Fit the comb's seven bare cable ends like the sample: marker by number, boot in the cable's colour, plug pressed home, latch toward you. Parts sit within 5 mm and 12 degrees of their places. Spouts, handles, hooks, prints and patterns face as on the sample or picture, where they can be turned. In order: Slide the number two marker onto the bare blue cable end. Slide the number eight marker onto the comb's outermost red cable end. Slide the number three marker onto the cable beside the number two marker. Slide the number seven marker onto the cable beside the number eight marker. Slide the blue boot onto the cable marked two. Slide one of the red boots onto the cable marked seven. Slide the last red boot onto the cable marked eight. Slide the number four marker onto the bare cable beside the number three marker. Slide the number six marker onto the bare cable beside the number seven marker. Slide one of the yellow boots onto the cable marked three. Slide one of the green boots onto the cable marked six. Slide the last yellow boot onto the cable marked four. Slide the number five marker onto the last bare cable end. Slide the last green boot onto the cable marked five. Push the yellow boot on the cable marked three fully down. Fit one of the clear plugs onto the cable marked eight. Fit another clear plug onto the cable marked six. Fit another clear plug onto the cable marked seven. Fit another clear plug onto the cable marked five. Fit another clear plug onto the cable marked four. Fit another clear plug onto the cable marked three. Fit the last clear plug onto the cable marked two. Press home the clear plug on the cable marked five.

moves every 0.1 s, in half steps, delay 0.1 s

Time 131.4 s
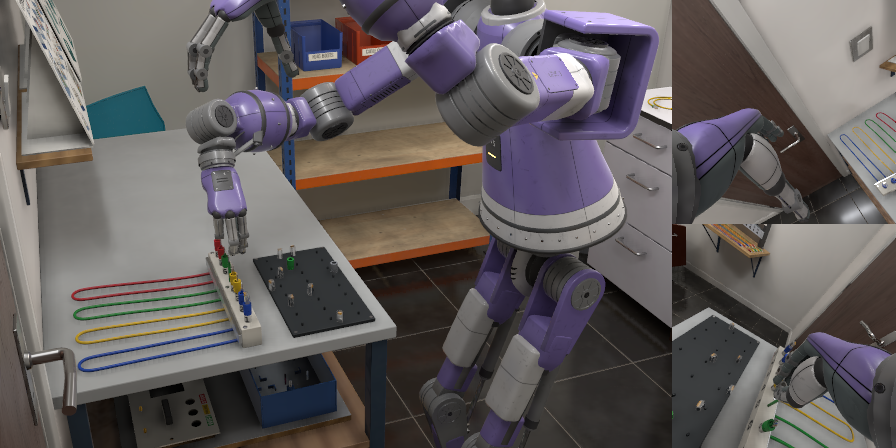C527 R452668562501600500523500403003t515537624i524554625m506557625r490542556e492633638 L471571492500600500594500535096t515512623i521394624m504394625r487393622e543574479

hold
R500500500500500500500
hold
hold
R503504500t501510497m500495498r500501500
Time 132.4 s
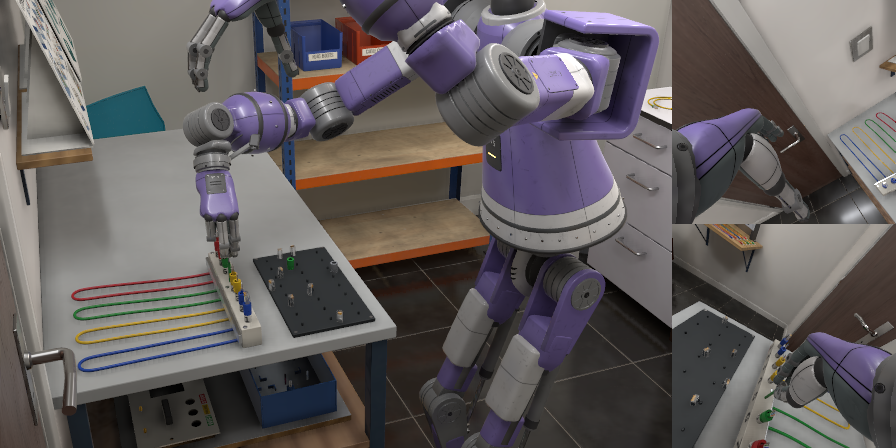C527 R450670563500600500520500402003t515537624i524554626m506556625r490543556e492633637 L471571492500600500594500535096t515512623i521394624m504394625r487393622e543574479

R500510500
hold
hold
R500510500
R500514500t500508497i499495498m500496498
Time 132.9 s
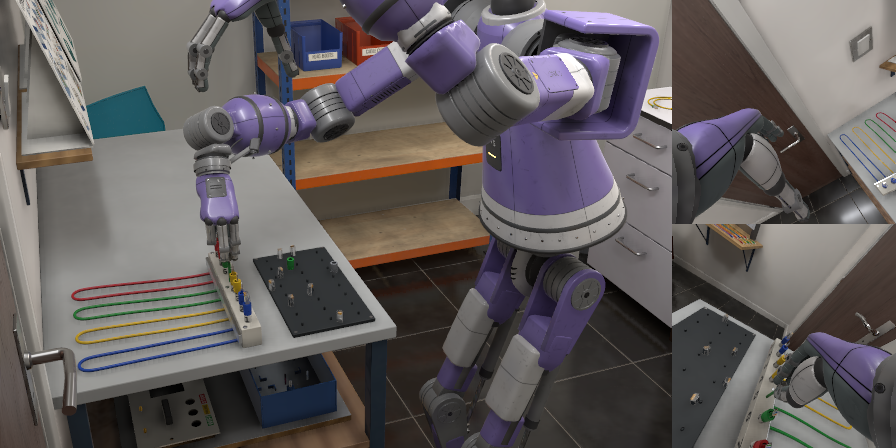C527 R450672563500600500520500402002t515538624i524553626m505556625r490543556e493633637 L471571492500600500594500535096t515512623i521394624m504394625r487393622e543574479

R500512500t500503499i500498499m500499499
Rt500499500i500501500m500501500
Rt500499500i500502500m500502500
Rt500498500i500503500m500502500
Rt500498500i500503500m500503500
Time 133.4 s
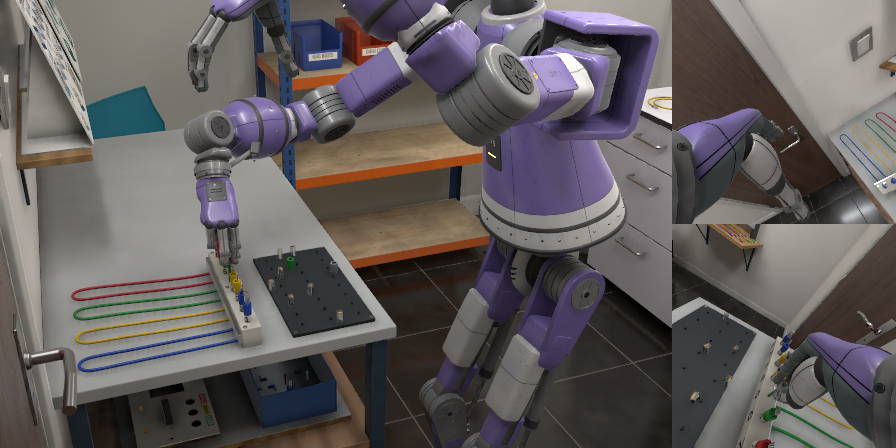C527 R450674563500600500520500402005t515536624i524555625m505557625r490543556e493634637 L471571492500600500594500535096t515512623i521394624m504394625r487393622e543574479

Rt500495500i500507500m500506500r500499502
Rt500495500i500507500r500499505
Rt500497500m501503500r500497506
Rr500498506
R500500500500504500500r500499505
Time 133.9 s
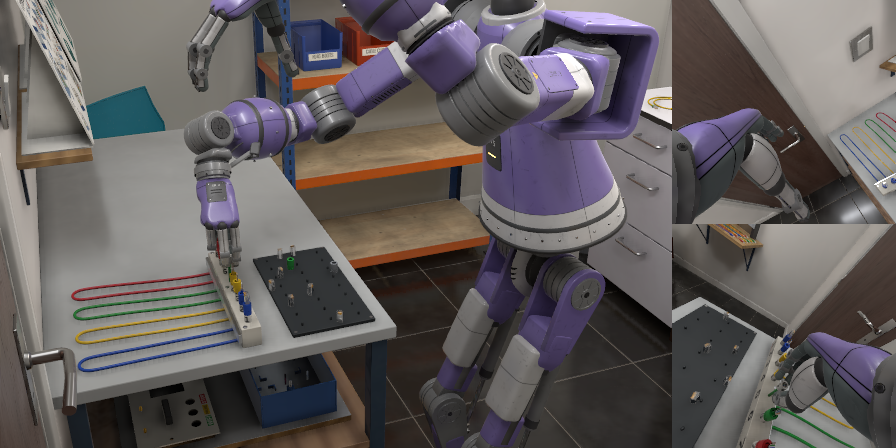C527 R450674563500600500520500402018t515530624i524562625m506563625r490541560e493634637 L471571492500600500594500535096t515512623i521394624m504394625r487393622e543574479

R499498502500528500500r500500504
R499498502500556500500
R500500503500568500500
R502500501500568500500
R500498500500570500500
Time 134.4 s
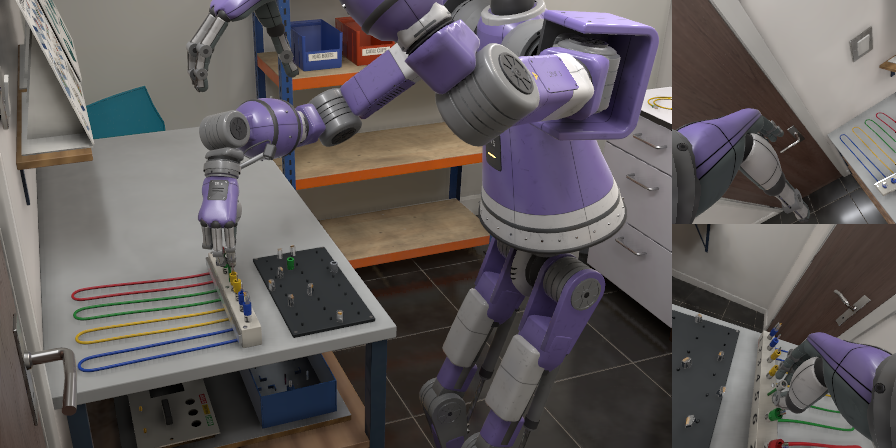C527 R450674563500600500486500401018t515530624i524563625m506563625r490540566e497638642 L471571492500600500594500535096t515512623i521394624m504394625r487393622e543574479

R500498497500566500500t500503500i500497500m500497500
R500500497499542502500t500505500i500495500m500495500
R500500500m500495500
Rt500504500i500495500m500495500
Rt500504500i500495500m500495500
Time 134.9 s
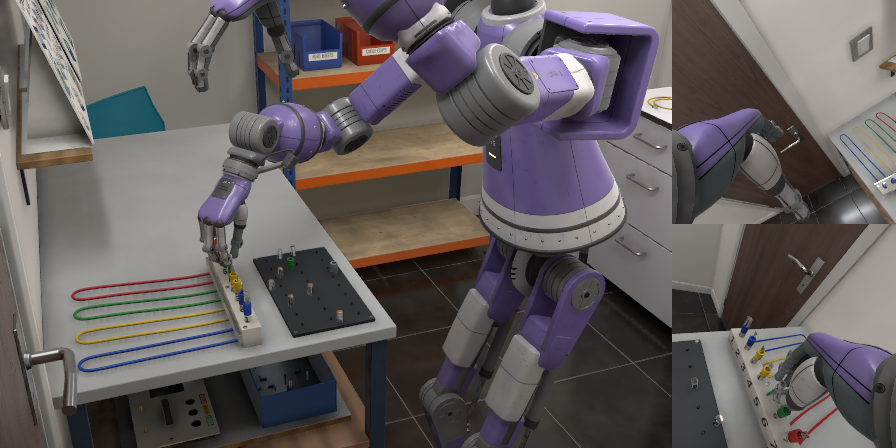C527 R450673563499600500444500417010t515534624i524559625m506559625r490540566e502643644 L471571492500600500594500535096t515512623i521394624m504394625r487393622e543574479

Rt500504500i500496500m500495500
Rt500502500i499500500m500499500
Rt500504499i499497499m500498499
Rt501508497i498495498m499496498r500500497
Ri499494498
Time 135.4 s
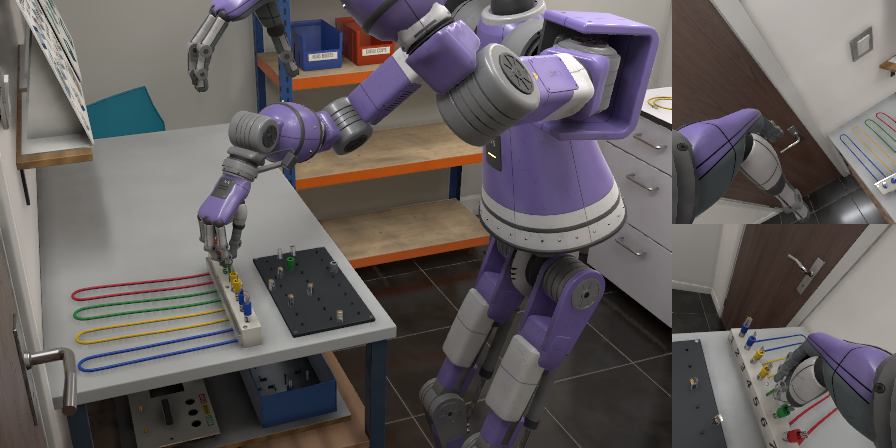C527 R450673563499600500445500417005t515537625i524557626m507556626r490540566e502643644 L471571492500600500594500535096t515512623i521394624m504394625r487393622e543574479

Rt501509497i499493498m500495498r500500497
Rr500500497
hold
Rr500500497
hold
R500502500r500501497
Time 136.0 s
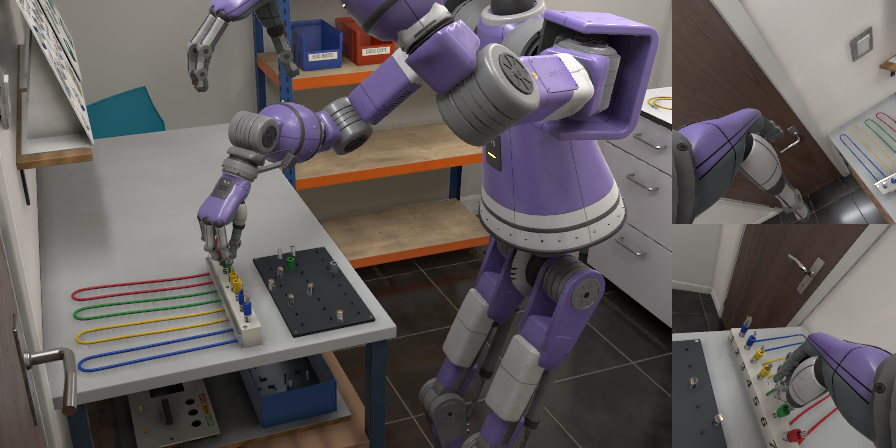C527 R450673563499600500445500417003t515538624i525556626m507555626r490540560e502643644 L471571492500600500594500535096t515512623i521394624m504394625r487393622e543574479

R500516500500494500500
R502530501501486498500
R502542501501484498500t501510497m499495498r500501498
R500548500500484500500t501511496i498493497
R502542501t501512496m499494497r500501499
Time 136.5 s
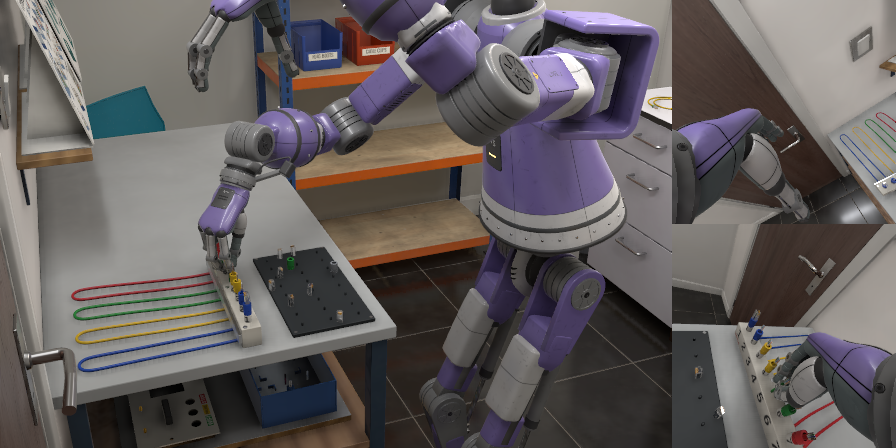C527 R450679563500600500453500412003t515538624i525556626m506554625r490542557e502643644 L471571492500600500594500535096t515512623i521394624m504394625r487393622e543574479

R502530501500496500500r500501499
R502518501
Ri498492498m500497499
hold
hold
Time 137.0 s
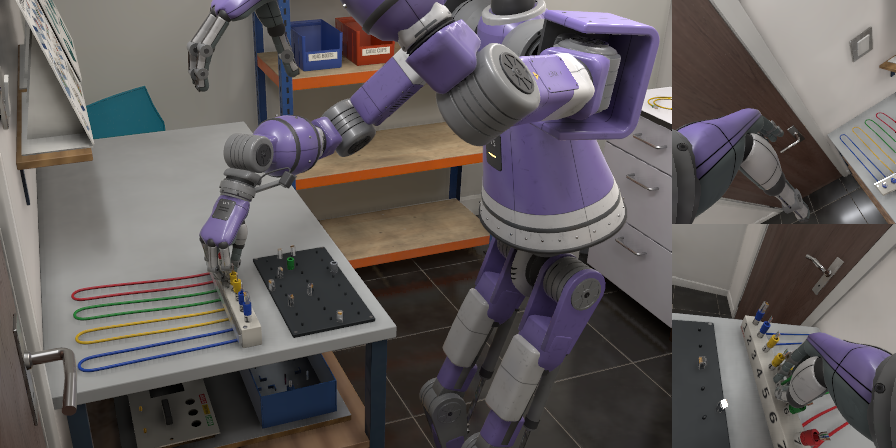C527 R450683563499600500456499410001t514538624i525555626m506553625r490543555e503644644 L471571492500600500594500535096t515512623i521394624m504394625r487393622e543574479

R500506500t501506498i499497498m500498499
R500504500501500498500t500501500i500501500m500500499
R500502500t500499500m500501500
R500496500t500498500i500502500m500502500
R500480500t500498500i500503500m500502500
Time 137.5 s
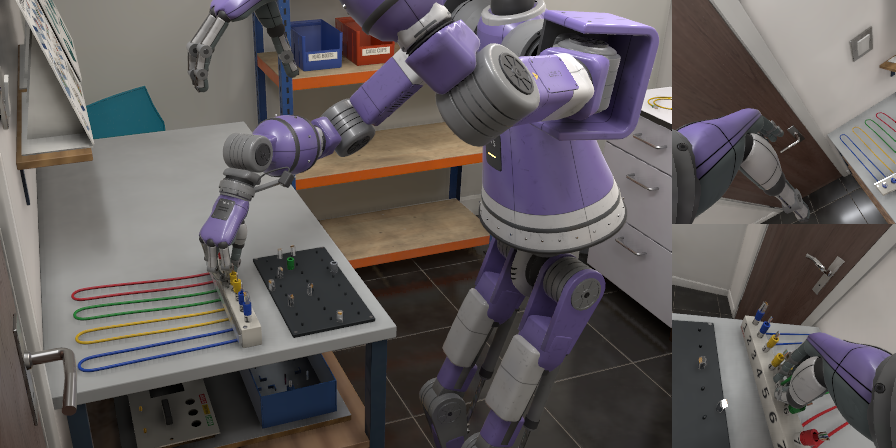C527 R450683563500600500456500410003t514537624i525556626m506554625r490543555e503644644 L471571492500600500594500535096t515512623i521394624m504394625r487393622e543574479

R502460501t500497500m500503500
R508436506500504500500t501496500i499505499m500507500r500498504
R517426517500514500500i499504499r500499505
R535452536500536500500t501497500m501504500r500499505
R553492553500556500500r500499506
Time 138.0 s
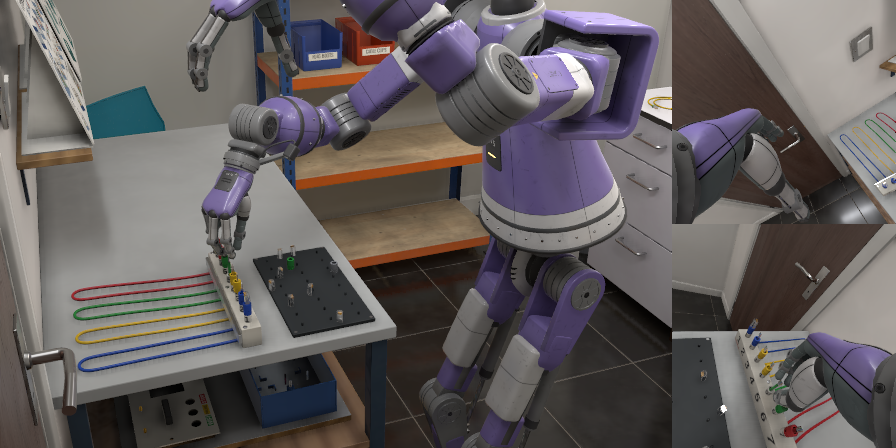C527 R451671565499600500451500413013t514533624i524562625m506561625r490541558e501641647 L471571492500600500594500535096t515512623i521394624m504394625r487393622e543574479

R561514562500566500500r500499505
R559522561498568499500r500499504
R557530559501570498500
R556532555501566498500r500500501
R548528546501554498500r500500501
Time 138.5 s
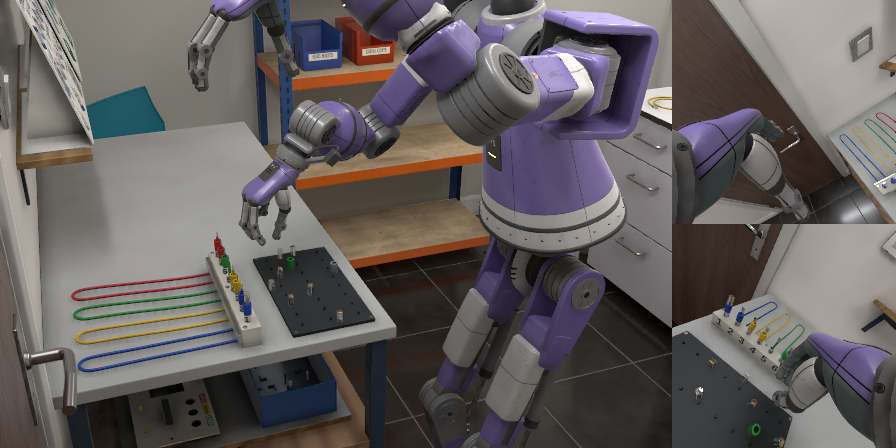C527 R466673581500600500411500454016t515531624i524563625m507562625r490540565e517650657 L471571492500600501594500535096t515512623i521394624m504394625r487393622e543574479

R533520532501538498500
R519514518503522500500
hold
Rm500501500
R500500500500500500500
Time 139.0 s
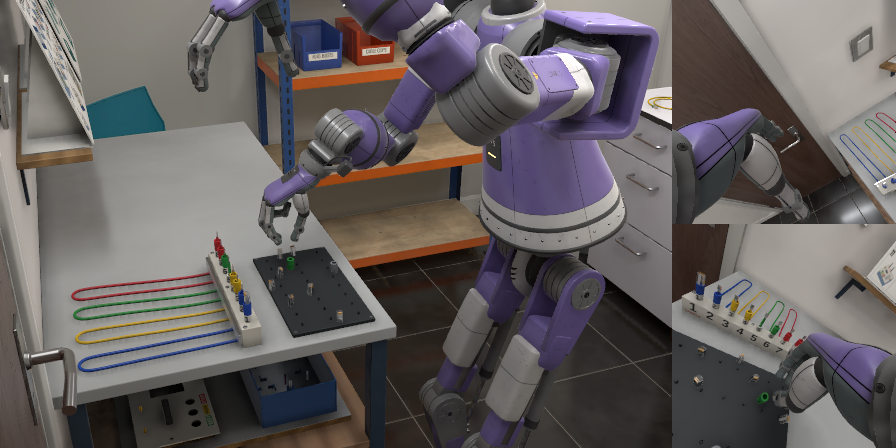C527 R474677588500600500401500484016t515531624i524563625m507562625r490540566e527655658 L471571492500600500594500535096t515512623i521394624m504394625r487393622e543574479

R500500500
R500504500
R504516498
R508532496e509500508
R508544496
R507548498
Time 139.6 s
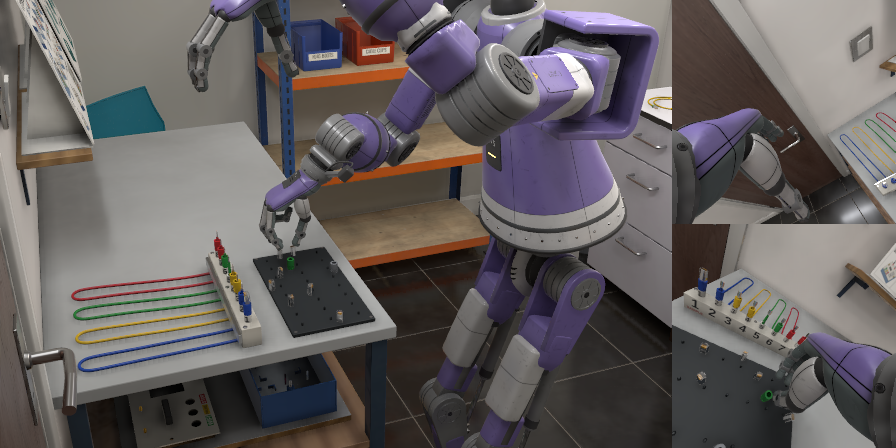C527 R475681588500600500401500484016t515531624i524563625m507563625r490540566e528655658 L471571492500600500594500535096t515512623i521394624m504394625r487393622e543574479

R507540498
R503526500
R500514500
hold
hold
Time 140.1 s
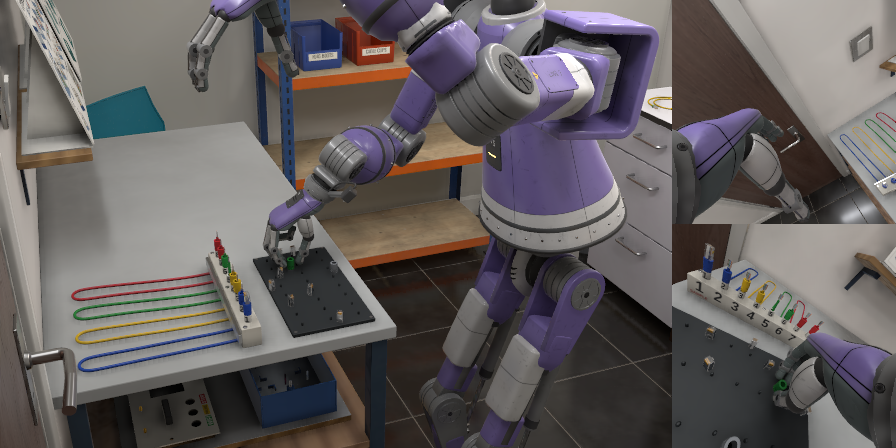C527 R476690588500600500401500484016t515531624i524563625m507563625r490540566e531656659 L471571492500600500594500535096t515512623i521394624m504394625r487393622e543574479

Rt500502500i500499500m500498500
Rt500504500i500497500m500496500
hold
Rt500504500i500497500m500496500
Rt500503500i500496500m500496500
Rt500503500m500496500
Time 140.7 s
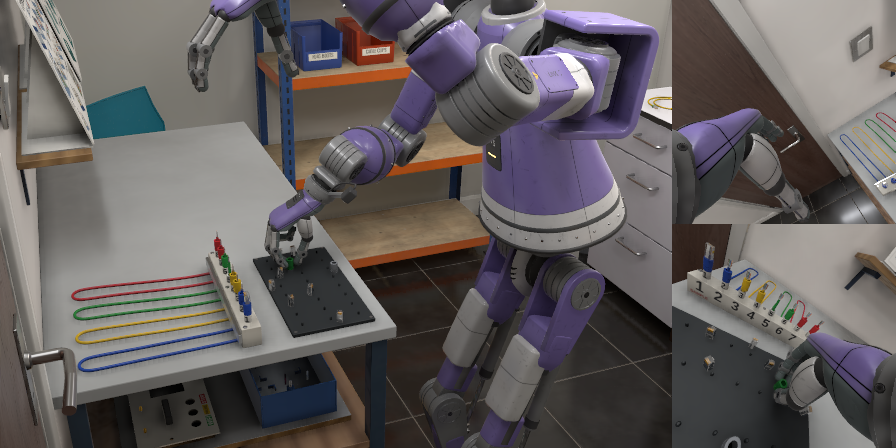C527 R476690588500600500401500484010t515535624i524560625m507559625r490540566e532656659 L471571492500600500594500535096t515512623i521394624m504394625r487393622e543574479

Rt501500500i500501500m499500500
Rt501505498i499500499m500499499r500500499
Rt501509497i499498499m500498498r500500497
Ri499496499
R500498500t500506498m500497499r500500497
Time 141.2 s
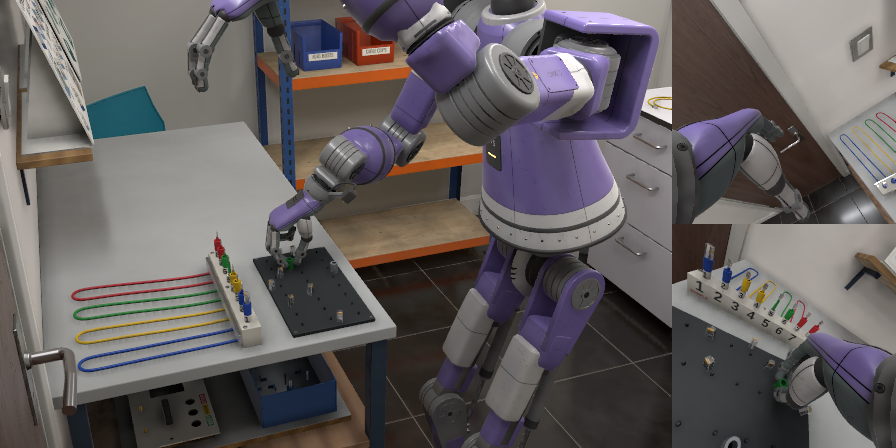C527 R476690588500600500401500484007t516537624i524560625m506557625r490540565e532656659 L471571492500600500594500535096t515512623i521394624m504394625r487393622e543574479

R500484500r500500497
R498468499500498500500
R492446491500492500500r500500497
R479430481500486500500
R462432464501482498500r500501497
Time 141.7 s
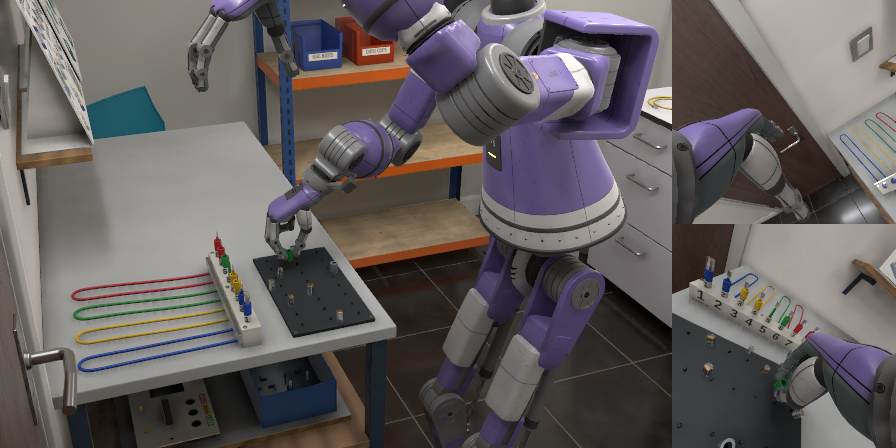C527 R475683587500600500402500481006t515537624i524559625m507557625r490540561e529655659 L471571492500600500594500535096t515512623i521394624m504394625r487393622e543574479

R446446449501480498500
R435458440498480499500
R434466439498480499500r500501498
R434476439500480500500
R437488441499482502500e451472455
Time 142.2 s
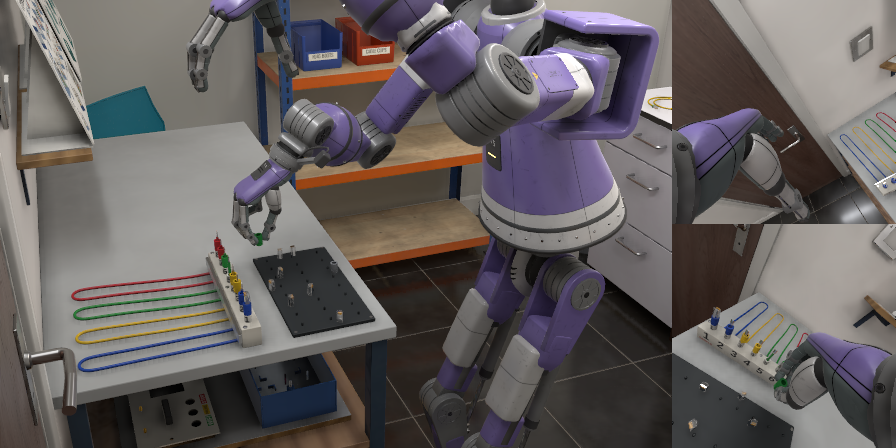C527 R463670575501600500406501466006t515537624i524559625m507557625r490541558e512651645 L471571492500600500594500535096t515512623i521394624m504394625r487393622e543574479

R453496457499486502500
R469500472499492502500
R486502486
hold
hold
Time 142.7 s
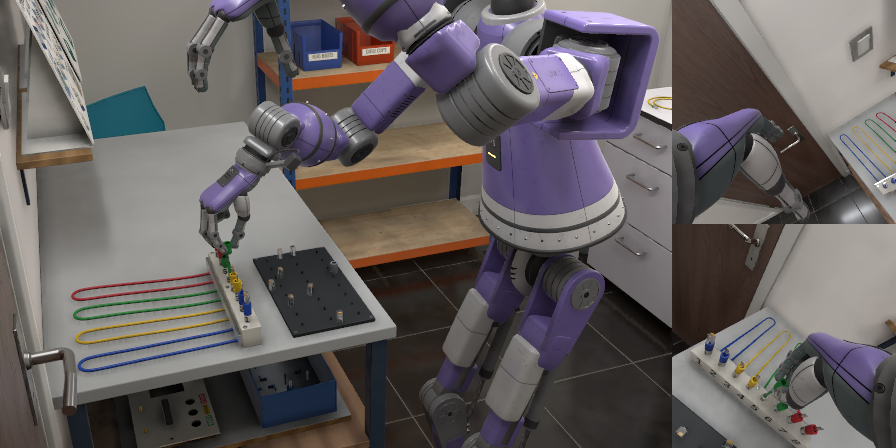C527 R450668563500600500411501454006t515537624i524559625m507557625r490542556e504646636 L471571492500600500594500535096t515512623i521394624m504394625r487393622e543574479

R502502501
hold
hold
R500504500t501510497i499494498m499495498r500501500
R502506501t501513495i499492497m499493496
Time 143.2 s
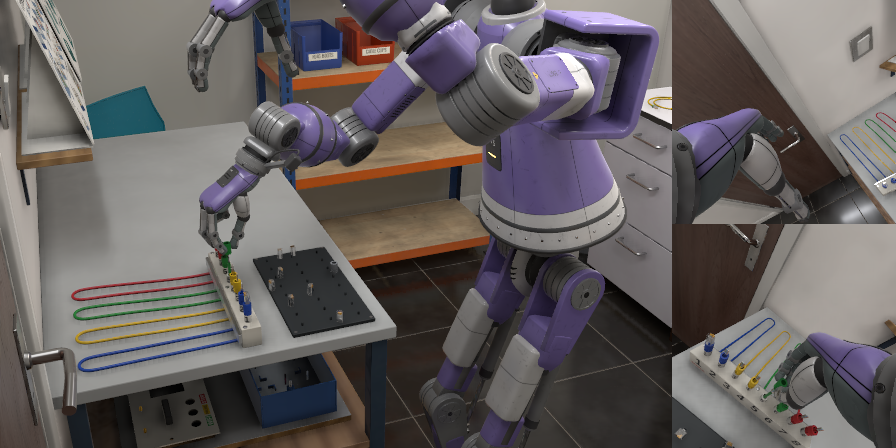C527 R450668563500600500411500454006t515537624i524559625m507557625r490542556e504646636 L471571492500600500594500535096t515512623i521394624m504394625r487393622e543574479

R502508501t501514495m499493497
R500510500i498492497
R500514500
R500512500
hold
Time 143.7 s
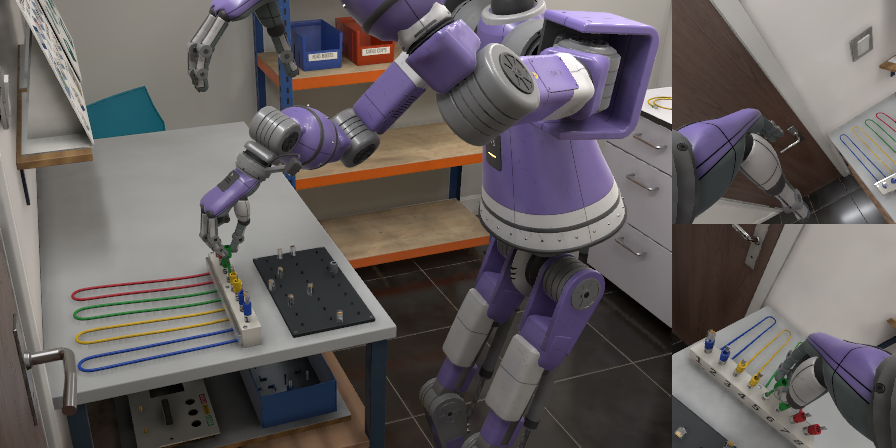C527 R450670563500600500411500454004t515538623i524559625m505555624r490543556e505647637 L471571492500600500594500535096t515512623i521394624m504394625r487393622e543574479

R500506500
hold
hold
R502514501
R502528501
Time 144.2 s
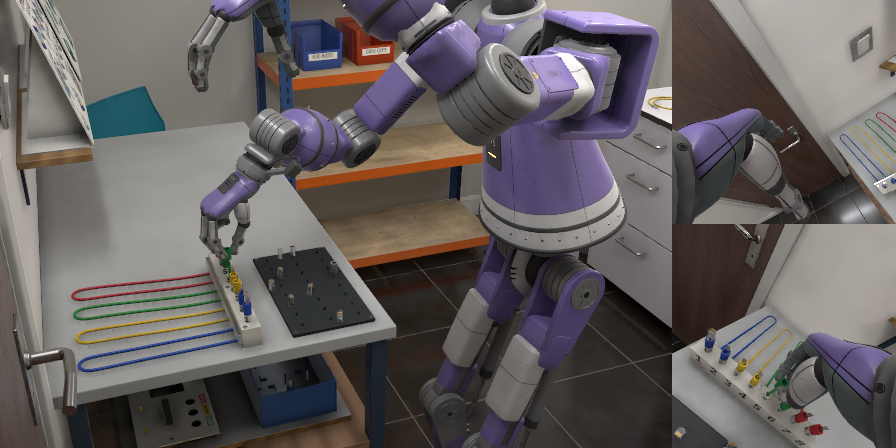C527 R450671563500600500411500454004t515538623i523559625m505555624r490543556e506647637 L471571492500600500594500535096t515512623i521394624m504394625r487393622e543574479

R502538501
R500540500
R500534500
R499524502
R499514502
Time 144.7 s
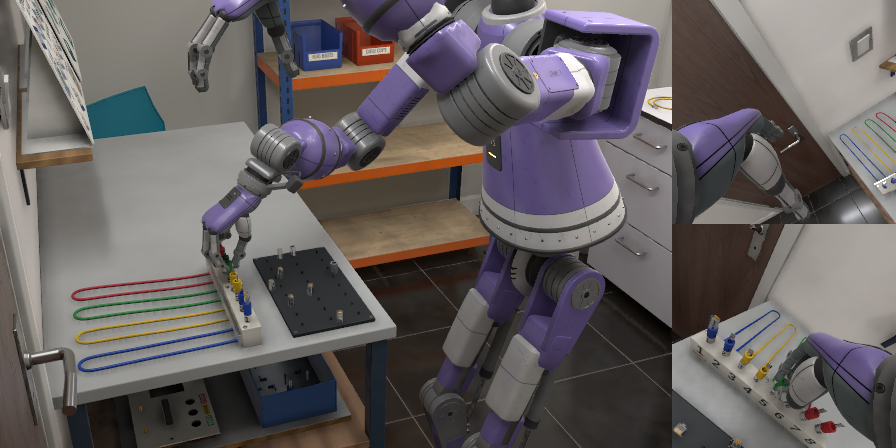C527 R450678563500600500411500454004t515538623i523558625m505555624r490543556e508649638 L471571492500600500594500535096t515512623i521394624m504394625r487393622e543574479

hold
hold
R500504500t500507498i499496499m500498499
Rt500499500i500499500m500499500
R500502500i500501500m500501500
R500496500t500499500i500502500m500502500
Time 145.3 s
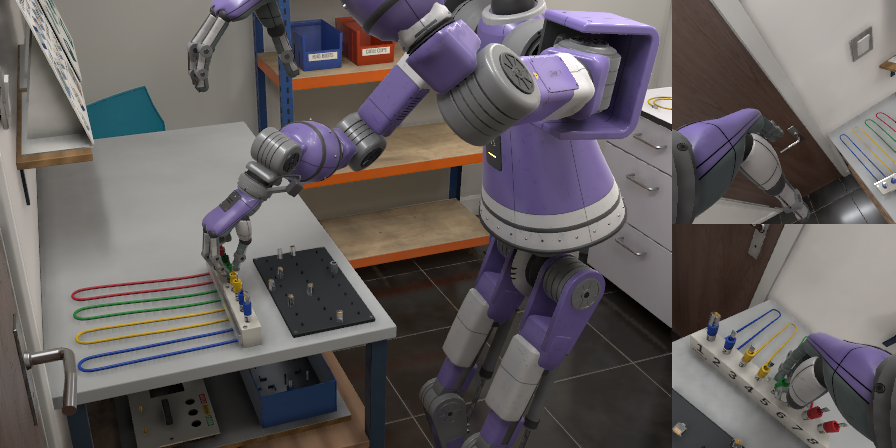C527 R450679563500600500411500454005t514537624i523559625m505555624r490543556e508649638 L471571492500600500594500535096t515512623i521394624m504394625r487393622e543574479

R500476500t500499500i500503500m500503500
R500454500t500499500
R500444500t500499500
R500450500t500498500m500503500r500499504
R500470500t501497500r500498506
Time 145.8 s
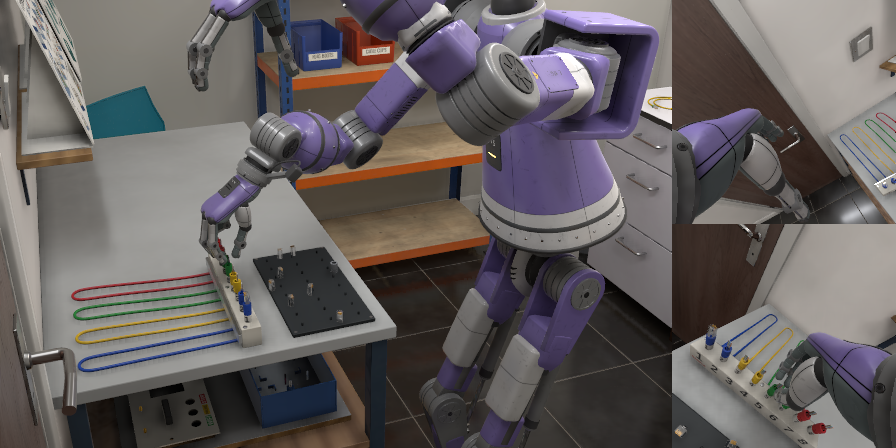C527 R450671563500600500411500454010t514535624i524562625m505558624r490543556e506647637 L471571492500600500594500535096t515512623i521394624m504394625r487393622e543574479

R500488500m501503501r500497507
Rt501498501r500499505
Rr500499504
hold
Rt500495501i500507502m500497498
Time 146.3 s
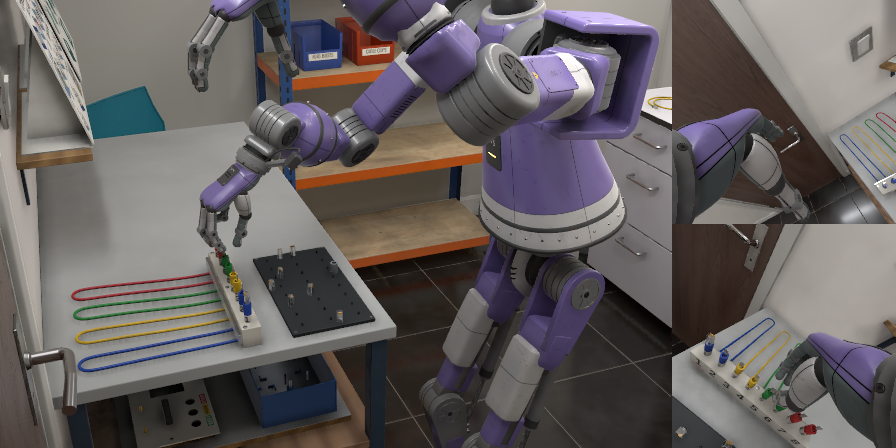C527 R450667563500600500411500454015t515532624i524562625m506562625r490540564e505646636 L471571492500600500594500535096t515512623i521394624m504394625r487393622e543574479

Rt499482502i498521503m499486485
Rt499467501i496534501m499482468
Rt500463498i493535497m499488459
Rt501472496i494524496m500496469
Ri496511497m501499484
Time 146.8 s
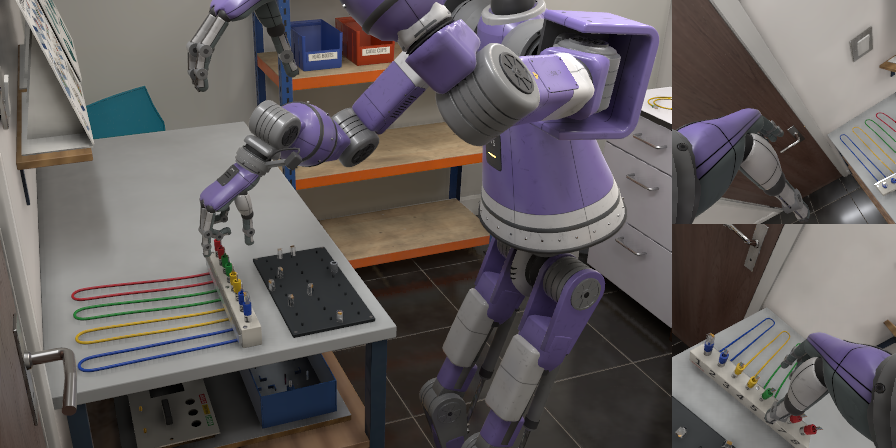C527 R450667563500600500411500454052t514502626i520595627m505544594r490540566e505646636 L471571492500600500594500535096t515512623i521394624m504394625r487393622e543574479

Ri498503499m501498493
Rm501500495
R503500500500494500500t500507501i499497501
R510502500500474500500t500513502i500492502
R520502504500454500500t500516501i500488501
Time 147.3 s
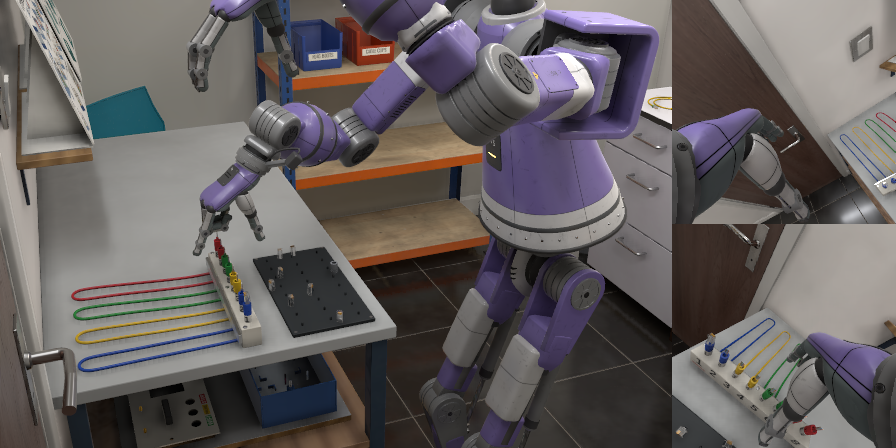C527 R450667563500600500412500453070t515489623i515605624m506543575r490540566e505646637 L471571492500600500594500535096t515512623i521394624m504394625r487393622e543574479

R526504506500440500500t500513500i500488500
R529506505500436500500t500510500i500490500
R530510504498432499500t500511500i500488500
R529510503498432499500t500514500i500487500
R527514504500432500500t500513500i500489500
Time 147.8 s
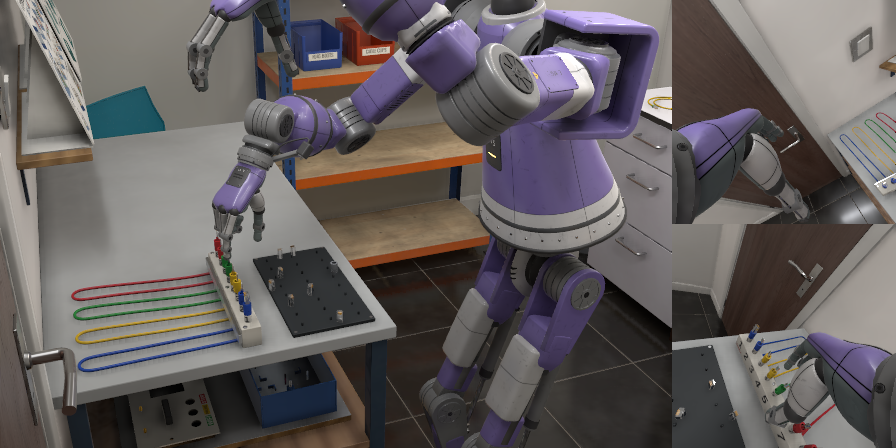C527 R457669564500600500448500414041t515509625i515587626m506544574r490540566e503643647 L471571492500600500594500535096t515512623i521394624m504394625r487393622e543574479

R526516503501434498500t500505500i500493500
R524518502500432497500t500502499i500495499m500500499
R522520502498432499500t500498500i500498500m500499500
R520522504500432500500t500499500m500499500
R520522504500434500500t500506499i500494499m500500499r500500499
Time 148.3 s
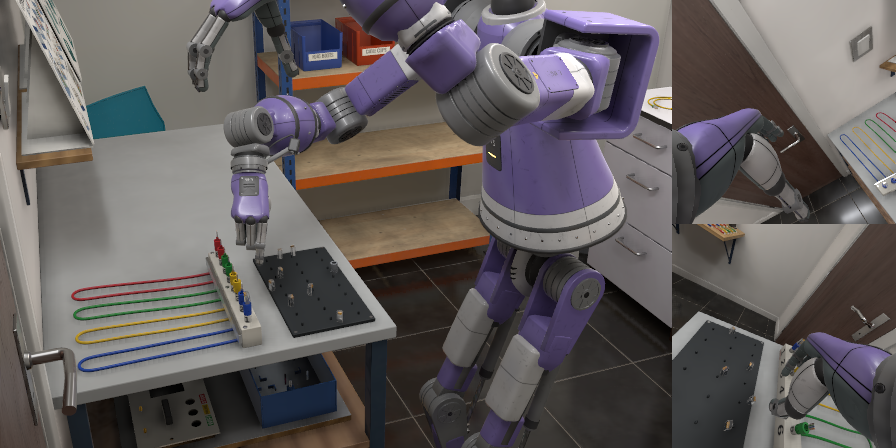C527 R463673565500600500504500400024t515520624i515574625m506544574r490540566e499638648 L471571492500600500594500535096t515512623i521394624m504394625r487393622e543574479

R519522502500436500500t500502500i500498500m500501500r500500501
R514522501500444500500t500502500i500498500
R508512499500466500500t500506499i500494499m500500499r500501499
Rt500504500i500496500m500500501r500501500
hold
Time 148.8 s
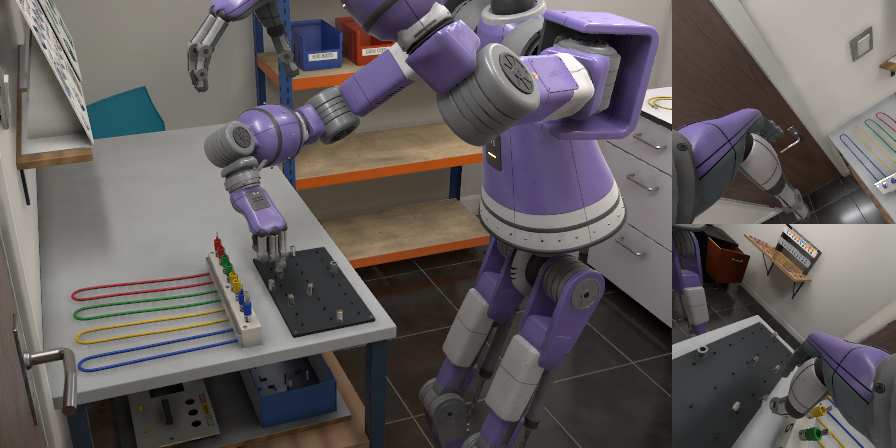C527 R468678565500600500558500418019t515523624i515570625m506544574r490540566e495636641 L471571492500600500594500535096t515512623i521394624m504394625r487393622e543574479

Rt500502501i500498501m500500501r500500501
hold
Rt500503500i500496500
Rt500504499i500496499
Rt500510497i501490497m500500498r500500498
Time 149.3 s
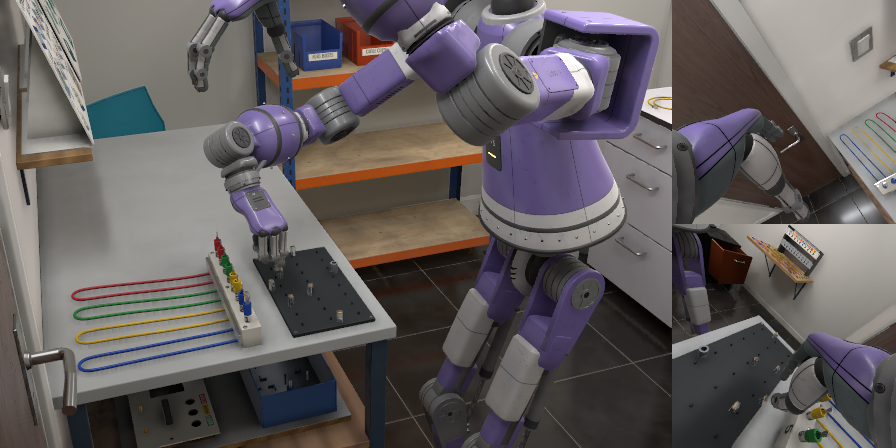C527 R468678565500600500558500419012t516528624i516566625m506544574r490541566e495636641 L471571492500600500594500535096t515512623i521394624m504394625r487393622e543574479

Rt499500500i499500500m499500500r500499500
Rt500504499i500496499m500500499r500500499
Rt501508498i501492498m500500497r500500497
Rt500498501i500502501m500500501r500500501
Rt500500501i500501500m500500501r500500501
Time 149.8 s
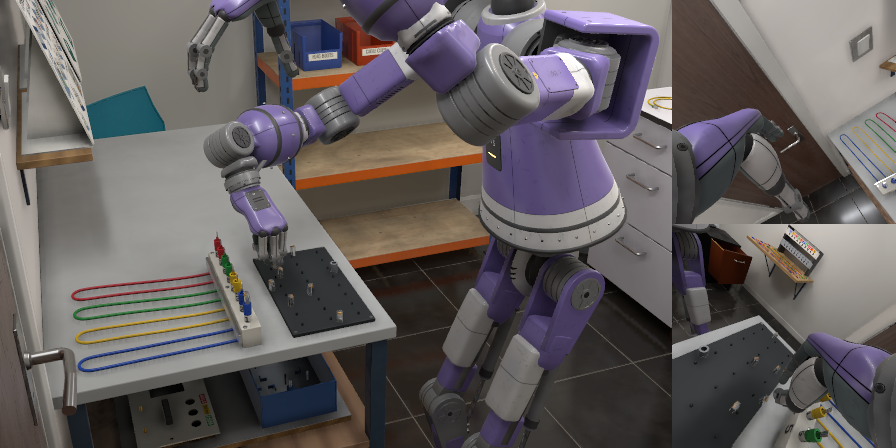C527 R468678565500600500558500419000t516537622i516556623m506544572r490540564e495636641 L471571492500600500594500535096t515512623i521394624m504394625r487393622e543574479

Rt499493502i499507502m500500502r500500503
Rm500500501r500500501
hold
hold
R495492493500520500500t500497500i499504500
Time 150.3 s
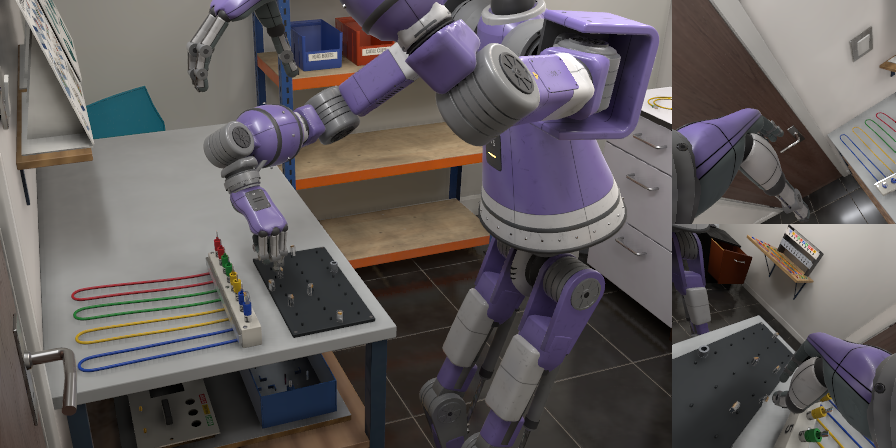C527 R468678565500600500558500419007t515531624i516562625m506544574r490540566e495636641 L471571492500600500594500535096t515512623i521394624m504394625r487393622e543574479

R490482487500544500500
R487476482500556500500
R485474480500560500500
R484478479500564500500
R482478475500566500500
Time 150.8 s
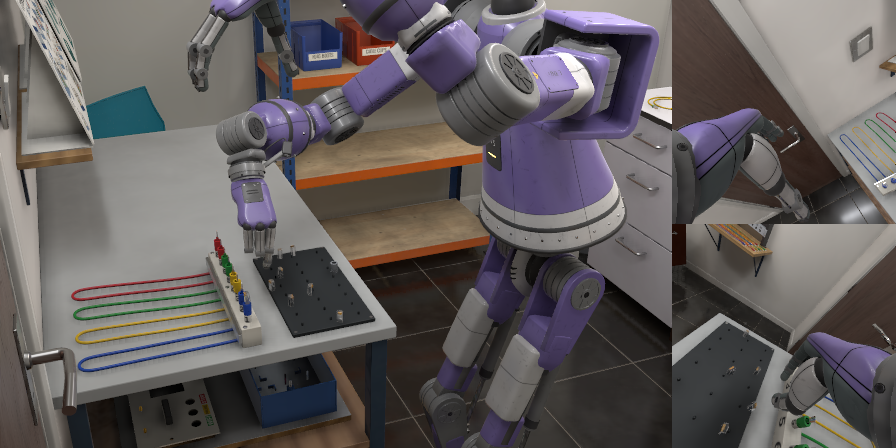C527 R465673561500600500518500402012t515528624i515566625m506544574r490540566e497637644 L471571492500600500594500535096t515512623i521394624m504394625r487393622e543574479

R483482473500564500500
R481484472499562502500
R479488472499564502500
R480492471500566500500
R480496471500564500500
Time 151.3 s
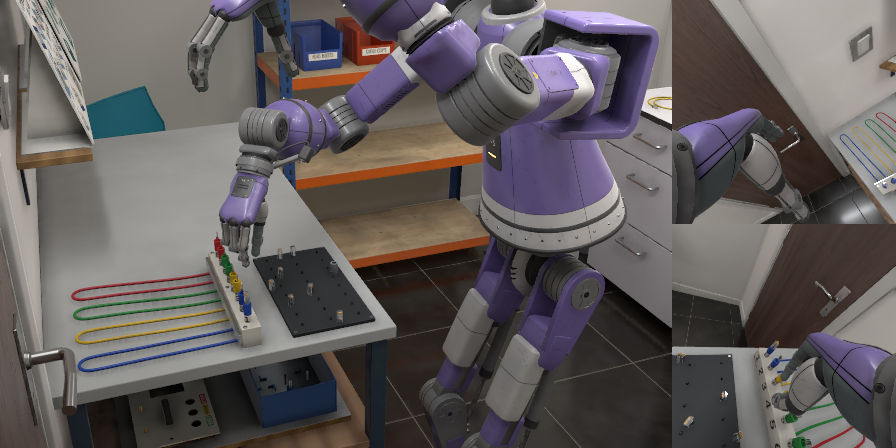C527 R461669555500600500464500407012t515528624i515566625m506544574r490540566e500641641 L471571492500600500594500535096t515512623i521394624m504394625r487393622e543574479

R480498471500562500500
R480500474500558500500
R483502476502550501500
R491508485502530501500
R498518496
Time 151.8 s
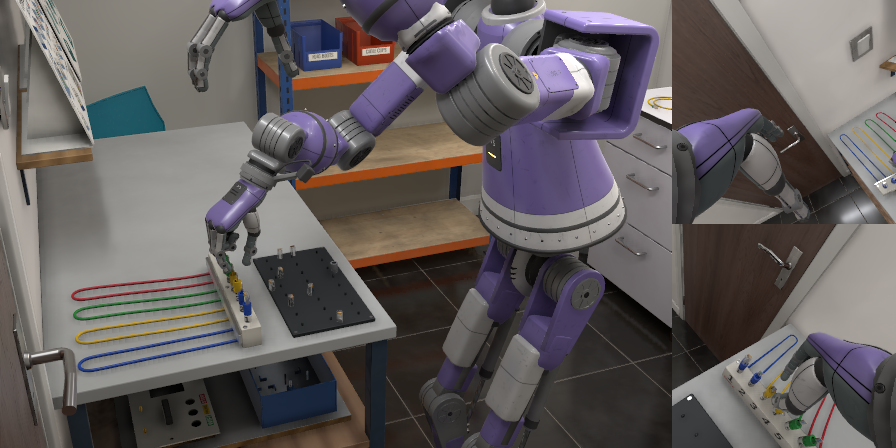C527 R455669547500600500419500442012t515528624i515566625m506544574r490540566e503644628 L471571492500600500594500535096t515512623i521394624m504394625r487393622e543574479

R500530500
R499538502
R500534500
R502522501t500503500i500498500
R500512500t500505500i500496500
